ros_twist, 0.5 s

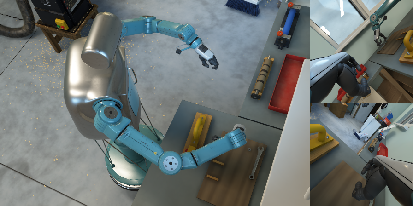R 591 -265 78, -5 -7 -100, 51 86 -9, 16, tips 17 24 107, 18 66 108, 6 44 74. L 543 97 171, 25 -28 -93, -62 69 -38, 15, tips 17 -25 106, 18 -66 108, 6 -43 74. Base. Camera 389 -871 1473, -10 53 -84, 98 -8 -16

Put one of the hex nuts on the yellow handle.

right_twist: {linear: {x: 0.102, y: -0.054, z: -0.062}, angular: {x: 0.10, y: -0.10, z: -0.94}}
right_gripper: {position: 0.010}
right_thumb: {thumb_x: -0.001, thumb_y: 0.007, thumb_z: -0.003}
right_index: {index_x: -0.001, index_y: -0.009, index_z: -0.003}
right_middle: {middle_x: 0.001, middle_y: -0.001, middle_z: -0.005}
left_twist: {linear: {x: 0.000, y: 0.000, z: 0.000}, angular: {x: 0.00, y: 0.00, z: 0.00}}
left_gripper: {position: 0.011}
left_thumb: {thumb_x: 0.002, thumb_y: -0.006, thumb_z: 0.001}
left_index: {index_x: 0.000, index_y: 0.001, index_z: 0.000}
left_middle: {middle_x: 0.000, middle_y: 0.000, middle_z: 0.002}
cmd_vel: {linear: {x: 0.000, y: 0.000}, angular: {z: 0.000}}
